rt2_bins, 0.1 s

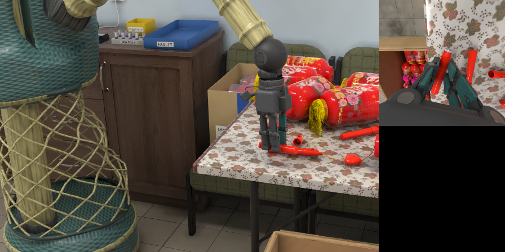R 414 -1022 817, -1 -10 -100, 87 49 -6, 21. Camera -301 -2278 1450, 33 87 -37, 92 -38 -5

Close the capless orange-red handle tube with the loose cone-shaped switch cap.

0 132 129 129 126 128 114 255
